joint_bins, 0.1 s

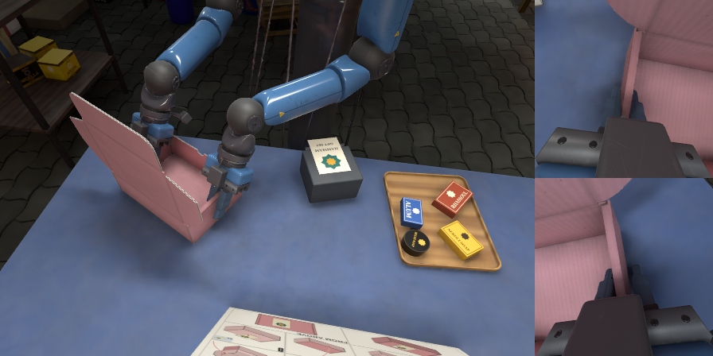R joints -17 -7 96 -8 -59 17, 489 -121 27, 52 3 -86, 4 -100 -1, 26. L joints -20 -9 98 -14 -60 26, 479 119 35, 54 2 -84, 4 -100 0, 13. Torso joints 741. Base. Camera 722 452 638, -50 -39 -77, -63 78 2

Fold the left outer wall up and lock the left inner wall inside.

128 128 128 128 128 128 71 128 128 127 128 129 128 0 128 128 128 128
